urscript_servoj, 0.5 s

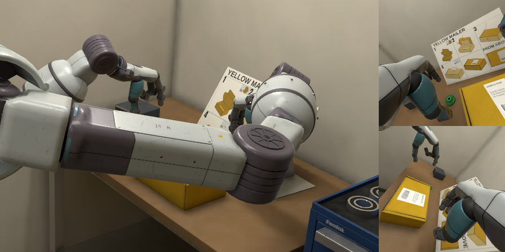R joints 100 34 -75 74 105 -58 -42, 858 -59 198, 4 12 -99, 28 95 13, 49, tips 22 23 153, 30 93 155, 6 93 154. L joints 52 27 -15 117 14 -88 33, 765 241 204, 25 -3 -97, -96 -16 -24, 53, tips 21 -8 153, 21 -108 155, 9 -54 93. Torso joints 472. Base. Camera -324 -1127 873, 63 68 -38, 75 -65 7
servoj([1.7427, 0.5875, -1.3095, 1.2889, 1.8351, -1.0147, -0.7416]) # right
rq_move(149) # right
set_thumb([0.022, 0.023, 0.153]) # right
set_index([0.030, 0.093, 0.155]) # right
set_middle([0.006, 0.093, 0.154]) # right
servoj([0.9043, 0.4732, -0.2623, 2.0463, 0.2385, -1.5424, 0.5789]) # left
rq_move(142) # left
set_thumb([0.021, -0.008, 0.153]) # left
set_index([0.021, -0.108, 0.155]) # left
set_middle([0.009, -0.054, 0.093]) # left
set_torso([0.472])
set_base([0.000, 0.000, 0.0000])

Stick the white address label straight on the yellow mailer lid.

halt
